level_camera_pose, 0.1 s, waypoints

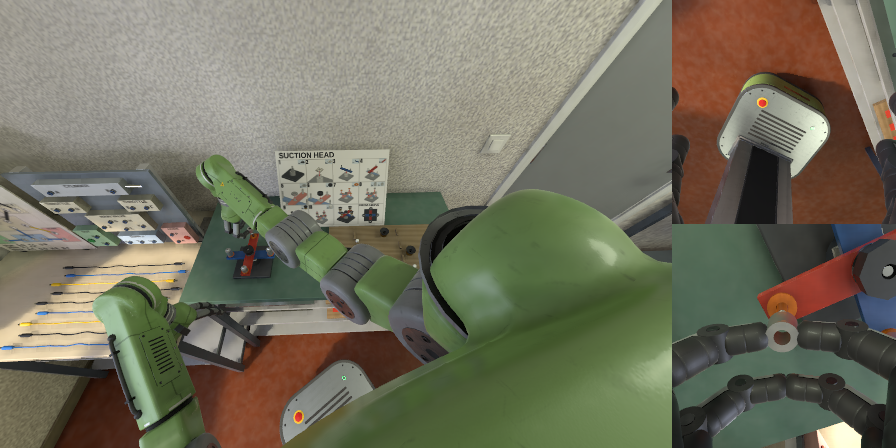R -317 636 476, 0 100 0, -37 0 -93, 12, tips 18 -14 131, 18 14 130, -18 7 131, -18 -5 131. L -385 672 144, 0 100 0, 44 0 90, 126, tips 18 74 147, 18 -74 147, -18 -74 147, -18 74 147. Base. Head -35 52. Camera 742, 0 79 62, 100 0 0
R421659369500600500463500407012t500500500i500500500m500500500r500500500 L404668286500600500544500590126t500500500i500500500m500500500r500500500 B500500500 E500500

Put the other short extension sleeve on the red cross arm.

R421659369500600500463500407000t500506497i500491496m500492495r500509495 E502500
